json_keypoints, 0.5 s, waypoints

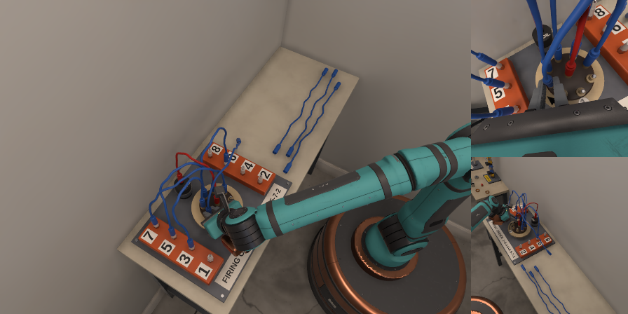R 747 154 102, 50 -42 -76, -63 -78 0, 16. Camera 625 523 1014, 8 -53 -84, -98 -17 2
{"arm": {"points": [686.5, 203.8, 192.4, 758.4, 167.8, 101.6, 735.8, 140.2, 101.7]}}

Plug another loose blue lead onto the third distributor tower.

{"arm": {"points": [686.8, 203.1, 194.1, 752.7, 161.7, 102.2, 740.1, 146.1, 102.3]}}
